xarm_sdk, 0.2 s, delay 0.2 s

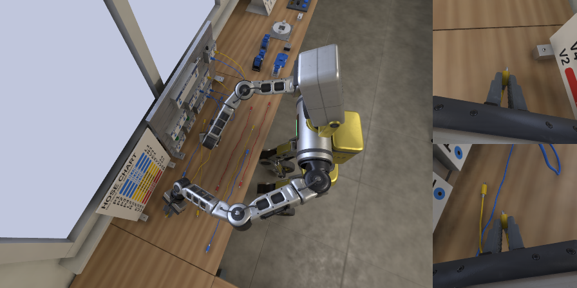R 507 -90 46, 13 -63 -77, -98 -19 0, 12. L 640 378 69, 37 52 -77, 82 -58 1, 12. Base. Camera 329 456 1155, 11 -39 -91, -99 -14 -6
right.set_servo_cartesian([506.7, -90.5, 46.3, -179.8, -39.8, -79.0])
right.set_gripper_position(89)
left.set_servo_cartesian([639.5, 377.5, 69.0, 179.5, -39.8, 55.0])
left.set_gripper_position(89)
base.move(0.0, 0.0, 0.0)

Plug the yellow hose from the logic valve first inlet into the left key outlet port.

right.set_servo_cartesian([520.9, -70.8, 66.0, -179.9, -39.8, -61.7])
right.set_gripper_position(0)
left.set_servo_cartesian([637.1, 339.5, 106.8, 179.5, -39.9, 38.9])
left.set_gripper_position(4)
